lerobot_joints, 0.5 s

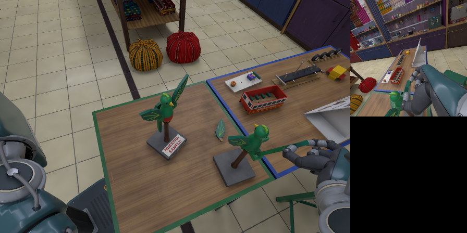R joints 55 79 -29 75 111 -61 29, 580 -466 373, 32 74 -59, 92 -39 1, 16, tips 17 25 107, 17 67 108, 6 44 63, -10 42 56, -22 42 51. Torso joints 703. Base. Camera 233 -422 748, 39 42 -81, 76 -65 3
{"j1.pos": 55.2, "j2.pos": 79.2, "j3.pos": -29.4, "j4.pos": 74.7, "j5.pos": 111.1, "j6.pos": -61.2, "j7.pos": 29.1, "grip.pos": 17, "thumb_x.pos": 17.2, "thumb_y.pos": 24.6, "thumb_z.pos": 107.0, "index_x.pos": 17.3, "index_y.pos": 66.9, "index_z.pos": 108.2, "middle_x.pos": 6.1, "middle_y.pos": 44.5, "middle_z.pos": 63.0, "ring_x.pos": -10.4, "ring_y.pos": 42.3, "ring_z.pos": 56.1, "little_x.pos": -21.7, "little_y.pos": 42.2, "little_z.pos": 50.7, "t1.pos": 703.1, "forward.pos": 0.0, "left.pos": 0.0, "turn_left.pos": 0.0}

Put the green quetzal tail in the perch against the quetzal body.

{"j1.pos": 65.2, "j2.pos": 74.2, "j3.pos": -33.3, "j4.pos": 80.0, "j5.pos": 92.9, "j6.pos": -68.6, "j7.pos": 36.9, "grip.pos": 1, "thumb_x.pos": 17.9, "thumb_y.pos": 31.6, "thumb_z.pos": 104.1, "index_x.pos": 19.2, "index_y.pos": 57.9, "index_z.pos": 104.9, "middle_x.pos": 6.1, "middle_y.pos": 44.0, "middle_z.pos": 63.4, "ring_x.pos": -10.3, "ring_y.pos": 42.1, "ring_z.pos": 56.7, "little_x.pos": -21.3, "little_y.pos": 41.8, "little_z.pos": 51.3, "t1.pos": 703.1, "forward.pos": 0.0, "left.pos": 0.2, "turn_left.pos": 0.0}
